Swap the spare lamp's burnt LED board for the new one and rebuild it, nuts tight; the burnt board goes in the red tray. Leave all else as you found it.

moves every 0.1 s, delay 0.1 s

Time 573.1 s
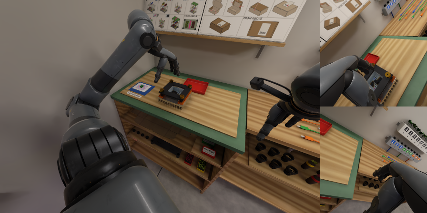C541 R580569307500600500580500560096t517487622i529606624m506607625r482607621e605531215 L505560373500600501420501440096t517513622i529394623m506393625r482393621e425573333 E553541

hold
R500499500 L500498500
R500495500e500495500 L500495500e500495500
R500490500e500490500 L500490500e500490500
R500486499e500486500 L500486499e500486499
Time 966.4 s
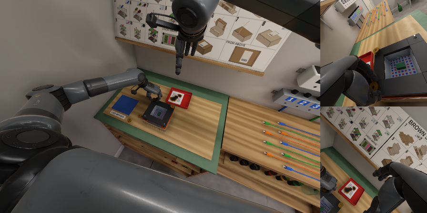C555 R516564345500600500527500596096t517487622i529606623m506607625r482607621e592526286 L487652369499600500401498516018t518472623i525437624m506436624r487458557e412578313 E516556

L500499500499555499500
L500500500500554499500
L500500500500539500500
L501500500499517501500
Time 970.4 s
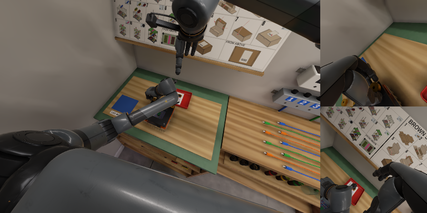C555 R516564345499600500527500596096t517487622i529606623m506607625r482607621e592526286 L486653370500600500583500444023t516475624i525435625m506435624r487460566e441610295 E516556

Lt501495499i500500499m500502500
L499500499500513500500t501487498i500502499m500503499r500500498e483498500
L501499498500536499500t501481496i500504499m500505498r500500497
L500499498500551499500t501482495i500505499m500505497r500500497
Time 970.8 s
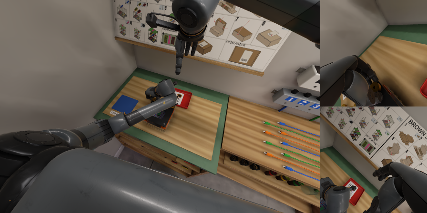C555 R516564345499600500527500596096t517487622i529606623m506607625r482607621e592526286 L486653369499600500572500431020t517473624i525436624m506437624r487460565e437610294 E516556

L499500499500555500500t501482495i499507498m500507497r500500497e443483495
L499500500500556500500m500508497r500500497
L498499501499556499500t501484496i499508498r500500497
L498499501499556499500r500500497e457462508
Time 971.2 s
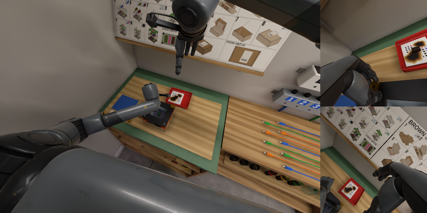C555 R516564345499600500527500596096t517487622i529606623m506607625r482607621e592526286 L487652369499600499487499401018t518472623i525436624m506437624r487460561e410600293 E516556

L499500500500556499500
L499500500500553499500t500484495r500499498
L500500499500547499500
L500500498499542499500
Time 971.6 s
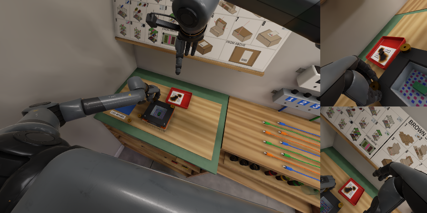C555 R516564345500600500527500596096t517487622i529606623m506607625r482607621e592526286 L487652369499600500421499439018t517471623i525436624m506437624r487459558e400582301 E516556

L501500498499540499500r500499499
L501500498499540499500
L501499497499542500500
L501498497500546499500r500499499
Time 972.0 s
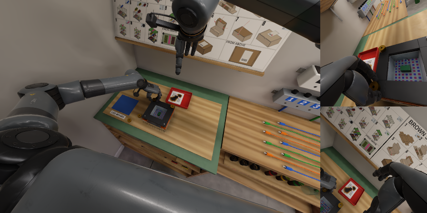C555 R516564345500600500527500596096t517487622i529606623m506607625r482607621e592526286 L486652369499600500401499488018t516471623i525437624m506437624r487458557e403574309 E516556

L500498498500551499500
L499499498499554500500
L498499499499555500500
L498500499500550500500
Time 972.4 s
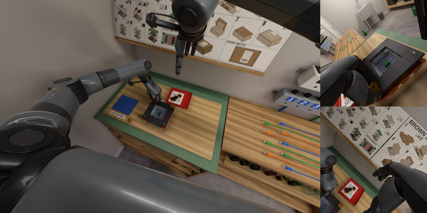C555 R516564345500600500527500596096t517487622i529606623m506607625r482607621e592526286 L486652369500600500427500569018t515472623i525437624m506437624r486457557e425576320 E516556

L498500499500530500500
L499499499500510501500t504483496
hold
hold
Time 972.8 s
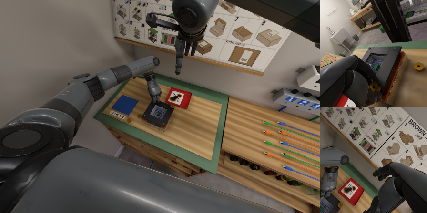C555 R516564345500600500527500596096t517487622i529606623m506607625r482607621e592526286 L486652369500600499448501586018t516473624i525438624m506437624r486457557e433576322 E516556

L500499499500500500500
hold
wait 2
L498500499501499501500t502486496i500505498m500506498
L498500499501498501500t501495499i500502499m500502499
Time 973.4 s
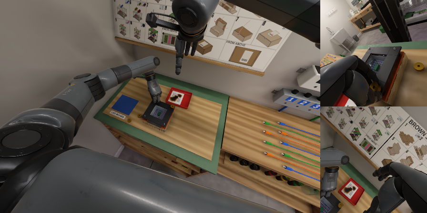C555 R516564345500600500527500596096t517487622i529606623m506607625r482607621e592526286 L486652369501600499449501586018t517473624i525438624m506438624r486457557e433576322 E516556

Lt500501500i500499500m500499500
L498500499500494501500t500501500i500499500
L499498499500474501500t501501500i500498500m500498500
L500497498501453501500t501502500i500497500m500498500
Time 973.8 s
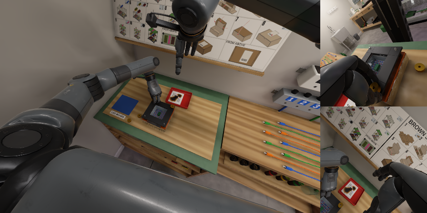C555 R516564345499600500527500596096t517487622i529606623m506607625r482607621e592526286 L486652369500600499441500580022t516475624i525437624m506436624r486457557e428577321 E516556

L501496498501444501500t501504500i501494501m500494500r500500501e443498476
L502497498501443500500t500505500i501493501m500493500r500501505e449493476
L502499500501447500500t500503499
L502500501500453500500t500501500m500497500r500501505
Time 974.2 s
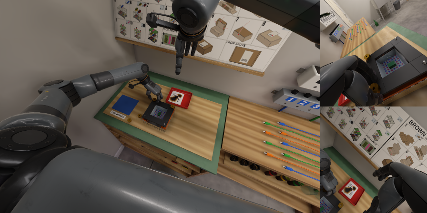C555 R516564345500600500527500596096t517487622i529606623m506607625r482607621e593526286 L487651369498600500401498512033t517480624i526430625m506430624r487458560e408575311 E516556

L502501502500458499500t500499500r500501505
R501500500 L501500502501461499500i500499500r500501504
L500499502502461499500r500501503e489518480
L499498502502460499500
